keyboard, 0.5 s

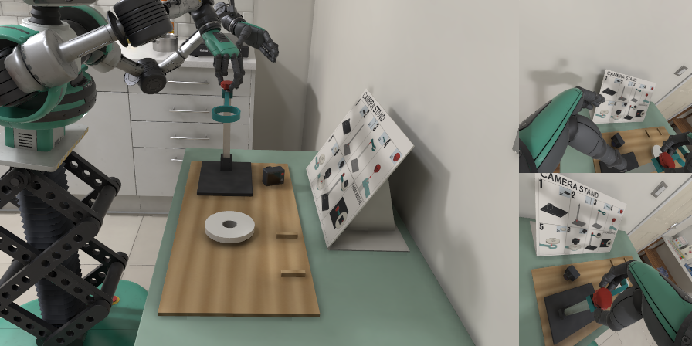R -70 341 1244, 0 100 1, 69 0 -72, 36, tips 13 21 124, 24 72 125, 6 72 125, -10 43 56, -22 42 51. L 1 292 1430, 1 46 -89, -100 -5 -3, 96, tips 15 12 123, 21 -106 124, 4 -106 125, -13 -107 122, -28 -104 102. Base. Camera 622, 2 44 90, 100 -5 0

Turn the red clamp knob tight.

R> s1 q29 z10 thumb 1 -5 0 index 0 3 0 middle 0 3 0 ring 0 -2 8 little 0 -2 8
